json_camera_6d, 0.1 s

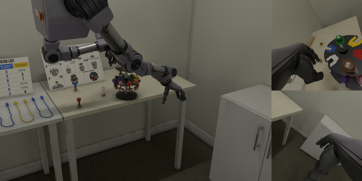R 211 55 1648, -1 91 41, 87 -19 45, 96, tips 15 -12 123, 26 105 124, 5 106 125, -16 106 122, -40 102 103. L -151 -178 1841, -2 91 42, -36 39 -85, 33, tips 15 -23 124, 23 -71 125, 5 -71 125, -11 -40 66, -27 -38 59. Base. Camera 1608, 1 -91 -41
{"right": {"position": [0.211, 0.055, 1.648], "rotation": [-0.489, -0.360, 0.795, 0.872, -0.190, 0.450], "gripper": 0.096, "thumb": [0.015, -0.012, 0.123], "index": [0.026, 0.105, 0.124], "middle": [0.005, 0.106, 0.125], "ring": [-0.016, 0.106, 0.122], "little": [-0.040, 0.102, 0.103]}, "left": {"position": [-0.151, -0.178, 1.841], "rotation": [0.933, 0.165, -0.319, -0.359, 0.388, -0.849], "gripper": 0.033, "thumb": [0.015, -0.023, 0.124], "index": [0.023, -0.071, 0.125], "middle": [0.005, -0.071, 0.125], "ring": [-0.011, -0.040, 0.066], "little": [-0.027, -0.038, 0.059]}, "base": [0.000, 0.000, 0.000]}

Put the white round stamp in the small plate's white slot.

{"right": {"position": [0.211, 0.055, 1.647], "rotation": [-0.489, -0.359, 0.795, 0.872, -0.191, 0.450], "gripper": 0.096, "thumb": [0.015, -0.012, 0.123], "index": [0.026, 0.105, 0.124], "middle": [0.005, 0.106, 0.125], "ring": [-0.016, 0.106, 0.122], "little": [-0.040, 0.102, 0.103]}, "left": {"position": [-0.181, -0.139, 1.837], "rotation": [0.934, 0.158, -0.322, -0.358, 0.386, -0.850], "gripper": 0.033, "thumb": [0.015, -0.023, 0.124], "index": [0.023, -0.071, 0.125], "middle": [0.005, -0.071, 0.125], "ring": [-0.012, -0.040, 0.065], "little": [-0.027, -0.038, 0.059]}, "base": [0.000, 0.000, 0.000]}
